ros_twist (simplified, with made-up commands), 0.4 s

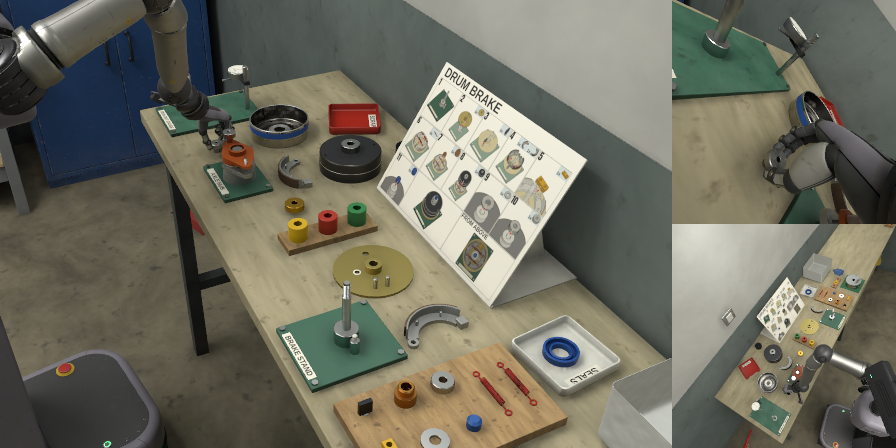R 497 -15 24, 0 0 -100, 99 16 0, 21, tips 13 23 104, 21 56 105, 5 56 105, -9 36 47. Base. Camera -157 -1414 898, 47 66 -59, 82 -58 0

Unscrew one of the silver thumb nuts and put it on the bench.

twist: {linear: {x: 0.000, y: 0.000, z: 0.000}, angular: {x: 0.00, y: 0.00, z: 0.00}}
gripper: {position: 0.032}
thumb: {thumb_x: -0.001, thumb_y: -0.029, thumb_z: 0.003}
index: {index_x: 0.002, index_y: 0.025, index_z: 0.002}
middle: {middle_x: 0.000, middle_y: 0.023, middle_z: 0.003}
ring: {ring_x: 0.000, ring_y: 0.000, ring_z: 0.000}
cmd_vel: {linear: {x: 0.000, y: 0.000}, angular: {z: 0.000}}
